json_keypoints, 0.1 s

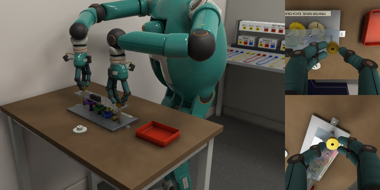R 505 25 108, -1 0 -100, -59 -80 1, 23, tips 0 -22 146, 12 19 147, -12 18 146. L 421 269 109, 0 0 -100, -35 94 0, 23, tips 0 22 146, 12 -18 148, -12 -18 146. Base. Camera 741 1223 506, -38 -86 -35, -92 40 0
{"right": {"points": [505.5, 25.9, 228.4, 517.6, 42.9, 108.2, 491.9, 8.0, 108.5], "thumb": [0.0, -21.9, 145.9], "index": [11.5, 19.3, 146.8], "middle": [-11.5, 17.9, 146.4]}, "left": {"points": [420.4, 268.4, 228.5, 413.0, 289.1, 108.6, 428.0, 248.9, 108.4], "thumb": [0.0, 21.8, 145.7], "index": [11.5, -18.0, 147.7], "middle": [-11.5, -18.2, 146.2]}, "base": [0.0, 0.0, 0.000]}

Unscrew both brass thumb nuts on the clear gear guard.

{"right": {"points": [505.4, 25.9, 225.8, 519.7, 46.4, 105.6, 488.6, 4.2, 106.1], "thumb": [0.0, -25.6, 145.3], "index": [11.5, 25.3, 146.8], "middle": [-11.5, 24.9, 146.4]}, "left": {"points": [419.8, 267.9, 226.4, 410.1, 293.4, 106.6, 428.5, 243.8, 106.2], "thumb": [0.0, 26.8, 145.7], "index": [11.5, -26.0, 146.7], "middle": [-11.5, -24.2, 146.2]}}
